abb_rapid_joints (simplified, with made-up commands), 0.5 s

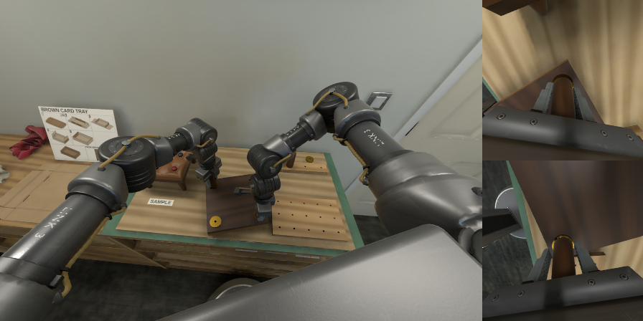R joints 88 21 -123 121 -61 -18 -73, 381 -171 108, 0 0 -100, 98 -20 0, 47. L joints 79 -12 -107 42 -72 3 6, 580 -12 105, 0 0 -100, 63 -77 0, 37. Torso joints 901. Base. Head -16 49. Camera 123 -21 744, 64 -18 -75, -27 -96 0
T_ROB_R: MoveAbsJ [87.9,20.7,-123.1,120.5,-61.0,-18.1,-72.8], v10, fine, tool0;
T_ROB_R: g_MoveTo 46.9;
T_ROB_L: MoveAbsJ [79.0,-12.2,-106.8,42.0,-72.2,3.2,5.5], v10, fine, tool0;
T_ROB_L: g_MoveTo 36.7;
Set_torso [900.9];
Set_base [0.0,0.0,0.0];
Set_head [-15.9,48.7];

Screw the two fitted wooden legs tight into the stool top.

T_ROB_R: MoveAbsJ [87.7,20.2,-124.8,119.4,-59.0,-18.6,-92.5], v20, fine, tool0;
T_ROB_R: g_MoveTo 29.9;
T_ROB_L: MoveAbsJ [78.4,-13.6,-108.1,38.7,-71.9,4.8,3.5], v30, fine, tool0;
T_ROB_L: g_MoveTo 28.9;
Set_base [0.1,0.0,0.0];
